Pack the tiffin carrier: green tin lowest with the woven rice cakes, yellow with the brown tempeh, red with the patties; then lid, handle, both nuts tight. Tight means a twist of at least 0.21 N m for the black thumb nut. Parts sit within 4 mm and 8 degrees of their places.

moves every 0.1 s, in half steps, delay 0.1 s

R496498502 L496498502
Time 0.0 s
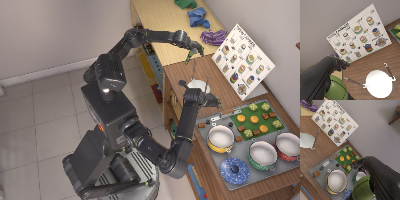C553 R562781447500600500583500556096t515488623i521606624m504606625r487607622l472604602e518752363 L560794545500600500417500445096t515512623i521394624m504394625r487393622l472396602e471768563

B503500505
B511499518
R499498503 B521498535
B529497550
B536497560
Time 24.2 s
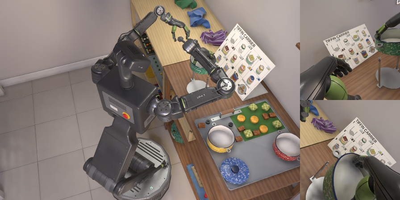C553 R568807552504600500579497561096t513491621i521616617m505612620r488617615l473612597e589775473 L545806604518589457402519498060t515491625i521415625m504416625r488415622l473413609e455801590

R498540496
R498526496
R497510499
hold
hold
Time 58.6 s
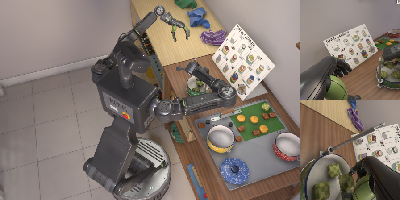C553 R575844548528595487542501591026t515518624i515574626m507544565r490542557l479541552e591783467 L545806604518589457402519498060t515491625i521415625m504416625r488415622l473413609e455801590

hold
R503508497
R507522495
R511536491
R515544489
R514542492502500499500
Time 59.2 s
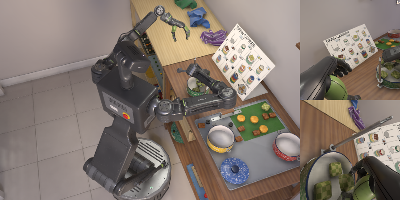C553 R576849547528595487542501591026t515518624i515574626m507544565r490542557l479541552e592786466 L545806604518589457402519498060t515491625i521415625m504416625r488415622l473413609e455801590

R508536494
R503528497
R499520498499500498500t501505499i501495499e501506506
R497512499t500502500i500498500e499500507
R498504501t500499500i500501500
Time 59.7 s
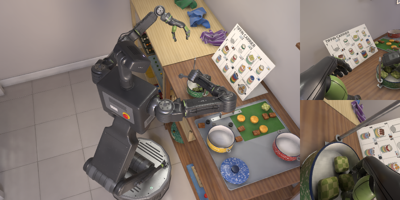C553 R579858546528595487542500591026t515518624i515574626m507544565r490542557l479541552e592790465 L545806604518589457402519498060t515491625i521415625m504416625r488415622l473413609e455800590

R497502499t500497500i500503500
Rt500495500i500505500
Rt500494500i500506500m500499504r500499504l500499503
Rt500497500m500500506
R497498499t500506500i500495500m500499509r500498508l500498507
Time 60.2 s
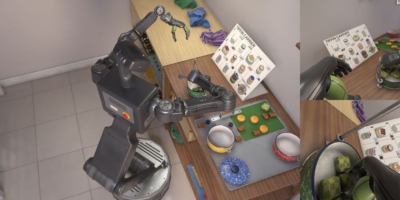C553 R579859546528595487542500591034t515513624i515580626m507544565r490542558l479541553e592791465 L545806604518589457402519498060t515491625i521415625m504416625r488415622l473413609e455801590

Rt500506500i500495500r500499506
Rt500506500i500495500
Rt500502500
Rt501506500i501493499m500500498r500500498l501501499
Rt501507499i501492498m500500497r500500497l501501497
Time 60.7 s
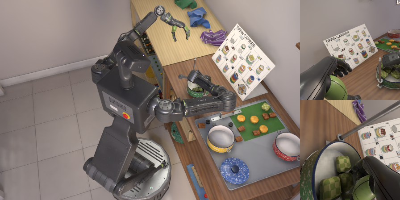C553 R579859546528595487542500591029t515516624i515578626m507543574r490540566l478539560e592791465 L545806604518589457402519498060t515491625i521415625m504416625r488415622l473413609e455801590

Rt501508499i501491499m500500497
Rt500508499m500500497r500500497l501500497
Rm500500497r500500497
Rm500500497l500500498
Rm500500497r500500497l500500498
hold
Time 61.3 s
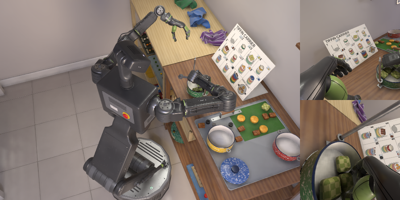C553 R579859546528595487542500591027t515517624i515575626m507543568r490540561l479540555e592791465 L545806604518589457402519498060t515491625i521415625m504416625r488415622l473413609e455801590

R502496499m500500497r500501498l500501498
R504496498t500505499i500495499m500500499
R504496498t500502500i500499500r500500501l500500501
Rt500499500i500501500m500500502
R497498499t500496500i500503500
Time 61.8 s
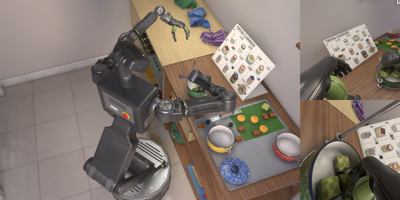C553 R580859546528595487542500591027t515517624i515575626m507543566r491540559l479540554e592790465 L545806604518589457402519498060t515491625i521415625m504416625r488415622l473413609e455801590

Rt500495500i500505500m500500501
hold
Ri500503500m500500501r500500501l500500501
R497496499m500500504r500500503l500500502
R497482499i500501500m500500505r499501503
R496462502m500500505r499501503l500500502
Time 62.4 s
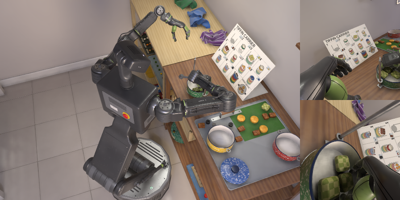C553 R580859546528595487542500591035t515512624i515581626m507543569r491540561l478540555e592790465 L545806604518589457402519498060t515491625i521415625m504416625r488415622l473413609e455801590

R489442505r500500502l500500502
R483426505501502502500t500495500i500505500r500500502
R499412503503508501500r500500502l500500502e497458497
R524408496503516503500r500500502e497454484
R550412489506522504500l501500501
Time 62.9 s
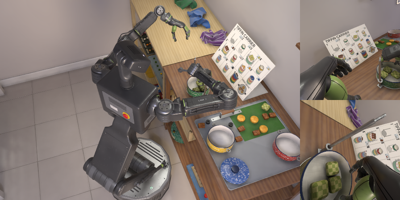C553 R578843547528595487544499590040t515509624i515585626m507543574r490540565l478540558e592783464 L545806604518589457402519498060t515491625i521415625m504416625r488415622l473413609e455801590

R567418484506526504500l501499501
R577426478507526506500
R584432473507526506500
R589444468506528504500m500500501
R591458463508530503500
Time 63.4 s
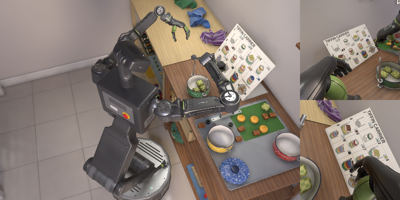C553 R597822543520597487563497578043t515507624i515586626m507543574r490540566l479539560e592777454 L545806604518589457402519498060t515491625i521415625m504416625r488415622l473413609e455801590

R595474457508528503500e498498466
R597486452506526504500
R596492450506526504500
R596498450506528504500
R596504450508528503500
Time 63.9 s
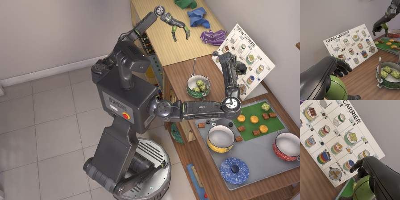C553 R623816531512599489581496558043t515507624i515586626m507543574r490540566l479539560e591778444 L545806604518589457402519498060t515491625i521415625m504416625r488415622l473413609e455801590

R594510451507528501500
R592522452507528501500e501508497
R588534456508528503500e502508506
R582548458508528503500
R577562462506528504500
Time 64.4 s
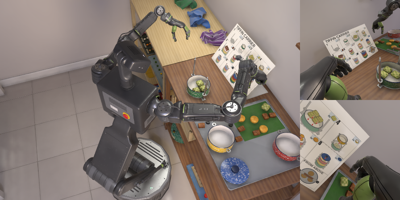C553 R649821519506600494594497535043t515507624i515586626m507543574r490540566l479539560e592781442 L545806604518589457402519498060t515491625i521415625m504416625r488415622l473413609e455801590

R570570466505526502500
R564574471507526501500
R554574474507524501500
R543570479504518500500
R524552490502510499500
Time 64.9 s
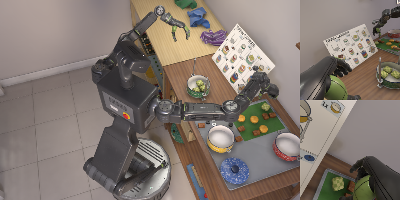C553 R669841510500600499599500511043t515507624i515586626m507543574r490540566l479539560e593788448 L545806604518589457402519498060t515491625i521415625m504416625r488415622l473413609e455801590

R506534498
R496516500
hold
hold
hold
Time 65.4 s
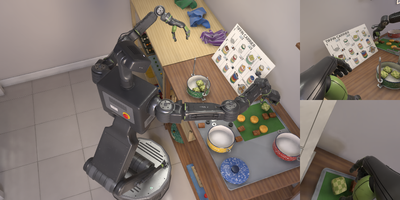C553 R672850509500600500600500507043t515507624i515586626m507543574r490540566l479539560e593792451 L545806604518589457402519498060t515491625i521415625m504416625r488415622l473413609e455801590

R497508503500502500500
R499520507t500504500i500496500
R497532508m500500499r500500499l500500499e501510522
R496536506m500501500r499500500l500501500
R498530501t500504500i500497500m500500499r500500499l500500499
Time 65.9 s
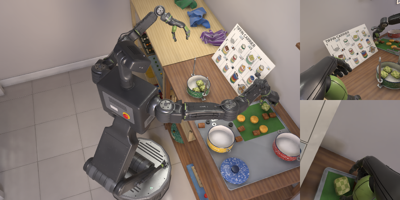C553 R672855510500600500600500506039t515510624i515583626m507543574r490540566l479539560e593794454 L545806604518589457402519498060t515491625i521415625m504416625r488415622l473413609e455801590

R497522499i500496500m499500500r500500501l500500501
R496512500t501504500i500495500
R496506500t501499500i500495500m500500501
Rt500501500i500498500
R497498499t500506499i501495499m500500498r500500498l500500498
